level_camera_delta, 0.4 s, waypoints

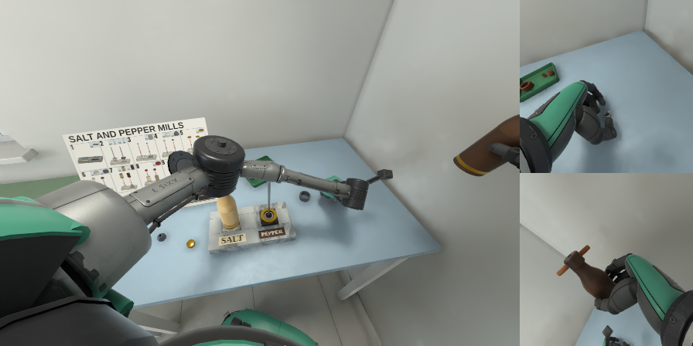R 414 178 239, -40 14 90, 91 0 41, 47, tips 15 14 124, 21 75 126, 4 75 126, -12 73 122, -28 90 109. L 269 509 391, 36 93 12, 32 0 -95, 15, tips 17 -26 107, 17 -68 107, 7 -43 74, -10 -40 66, -21 -39 60. Base. Head 21 40. Camera 530, -2 70 72, 100 3 0

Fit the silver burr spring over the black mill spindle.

R500500500500500500485t501518497i500489498m500495498r500498500l500500500 L485500494500500500501t500500500i500500500m500500500r500500500l500500500 E500500
